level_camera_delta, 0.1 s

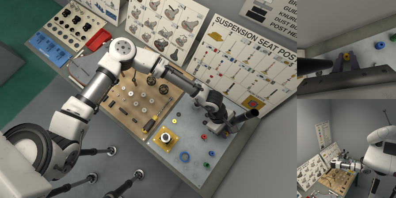R 273 756 73, 43 79 -45, -73 1 -68, 19. Base. Camera 790, -9 95 31, 100 9 0

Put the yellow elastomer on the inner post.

R480479499500505500481
